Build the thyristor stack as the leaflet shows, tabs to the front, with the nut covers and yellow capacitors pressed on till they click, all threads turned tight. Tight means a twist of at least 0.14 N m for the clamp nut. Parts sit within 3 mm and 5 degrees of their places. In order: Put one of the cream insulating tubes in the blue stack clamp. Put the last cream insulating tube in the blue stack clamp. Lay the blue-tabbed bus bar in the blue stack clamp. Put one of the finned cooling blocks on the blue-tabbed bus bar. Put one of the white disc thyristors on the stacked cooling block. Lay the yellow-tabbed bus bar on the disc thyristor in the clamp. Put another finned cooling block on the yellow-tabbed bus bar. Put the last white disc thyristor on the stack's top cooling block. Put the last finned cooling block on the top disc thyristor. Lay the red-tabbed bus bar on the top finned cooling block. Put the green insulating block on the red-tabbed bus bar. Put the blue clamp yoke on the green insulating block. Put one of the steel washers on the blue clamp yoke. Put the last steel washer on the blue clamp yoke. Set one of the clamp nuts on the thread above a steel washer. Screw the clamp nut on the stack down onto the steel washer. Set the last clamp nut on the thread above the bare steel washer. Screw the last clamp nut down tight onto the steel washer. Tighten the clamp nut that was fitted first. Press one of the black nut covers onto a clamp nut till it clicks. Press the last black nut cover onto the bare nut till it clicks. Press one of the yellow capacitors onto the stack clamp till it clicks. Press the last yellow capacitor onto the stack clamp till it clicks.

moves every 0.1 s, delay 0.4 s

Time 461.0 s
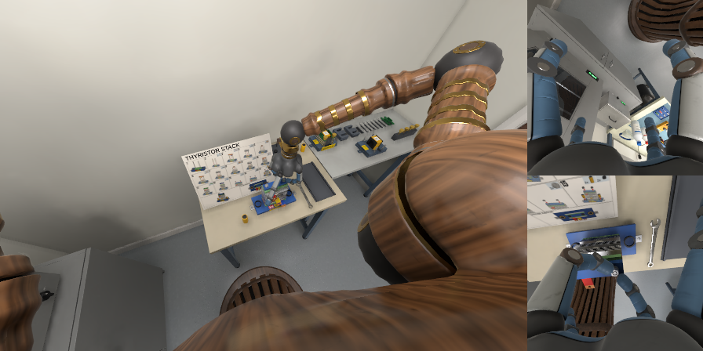C555 R523667363499600501589501455015t500483663i646500658m500518663r354500657e614546357 L370584204500600500593500538196t500610679i610500679m500390679r390500679e382520305 E478555

R500500499500499499500
R500500499500512500500t500505500m500495500
R500500498499533500500t500502498m500497497e502509500
R501500498499545500500t500505496i495500505m500491493r505500504
R501501499500549500500t500507493i492500506m499487489r508500506
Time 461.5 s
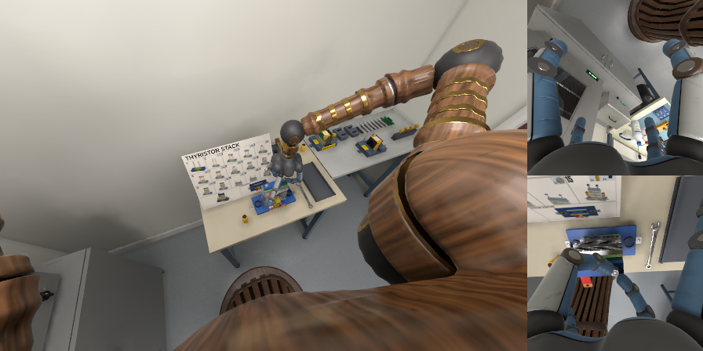C555 R523668363500600500590501456010t500486663i646500658m500515663r354500657e614546358 L370584204500600500593500538196t500610679i610500679m500390679r390500679e382520305 E478555

R501501499500549500500t500506495i492500506m499491493r508500506
R500500499500549500500t500506495i492500506m500490493r507500506e506515498
R500500498500549500500t500507495i492500506r506500505
R500500498500549500500i492500505m501489492r508500505
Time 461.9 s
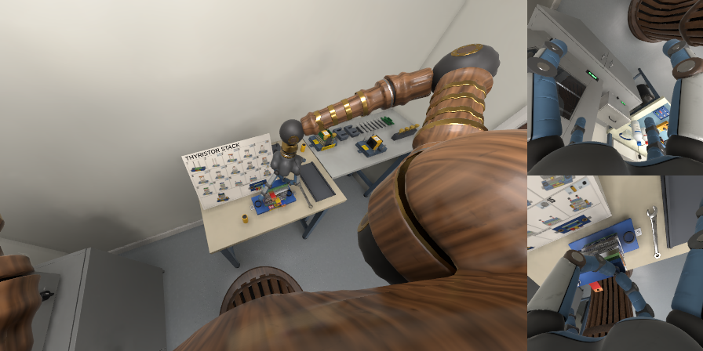C555 R523668362500600500557500418007t500487663i644500660m500514662r357500659e616551356 L370584204500600500593500538196t500610679i610500679m500390679r390500679e382520305 E478555

R500500499499549501500t500508494i492500505m501488492r508500505
R500500499500549501500i492500505m501488491r508500505e506518496
R500500498500549500500t500509493i492500505m501487490r507500504
R500500498500548500500i491500505m501486490r508500504
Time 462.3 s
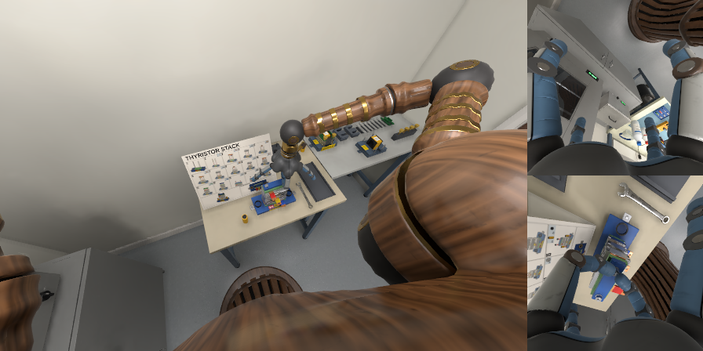C555 R523668363499600500486500401006t500487662i633500668m500513662r365500666e620558355 L370584204500600500593500538196t500610679i610500679m500390679r390500679e382520305 E478555

R500500499499548500500r508500504e505518496
R500500499499549500500
R500500499500549500500i496500501r505500503
R500501499500549500500
